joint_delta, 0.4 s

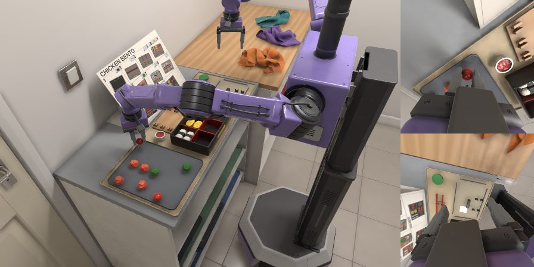R joints 159 39 25 109 110 84 -103, 465 -259 217, 0 0 -100, -93 -37 0, 94. L joints 114 29 35 65 -28 -76 -9, 627 305 56, 1 0 -100, -73 -68 -1, 26. Torso joints 739. Base. Camera 34 916 850, 34 -64 -69, -90 -43 -4

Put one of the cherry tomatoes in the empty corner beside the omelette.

R499500500500500498501500 L591488537647483476510497 T501 B500500500
